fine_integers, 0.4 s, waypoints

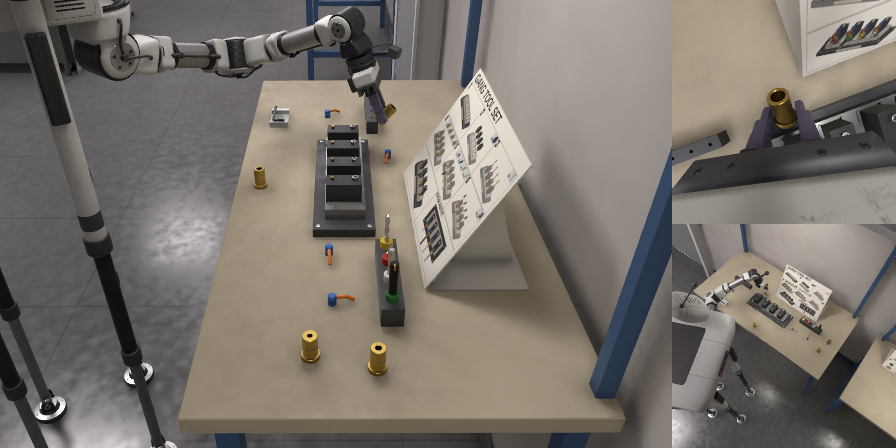R 802 -222 987, 28 -30 -91, -57 -82 9, 31. Base. Camera 122 -1378 1610, 35 74 -57, 90 -44 0
80230,-22219,98653,27568,-8360,5376,3100,0,0,0

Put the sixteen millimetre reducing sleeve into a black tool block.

66392,-21259,100243,29941,-7813,-1545,29,1,-17,0
